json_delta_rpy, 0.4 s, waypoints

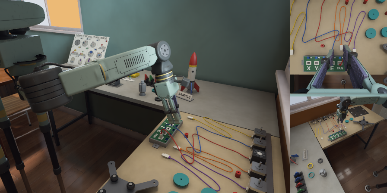R 788 -4 133, 33 -13 -94, -36 -93 0, 24. Base. Camera 766 -619 502, -14 89 -43, 99 16 1

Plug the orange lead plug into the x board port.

{"arm": {"position": {"x": 31.8, "y": -26.9, "z": -27.3}, "rotation": {"roll": 6.5, "pitch": 16.1, "yaw": 1.4}}, "base": {"forward": 0.1, "left": -0.1, "turn_left": 0.0}}
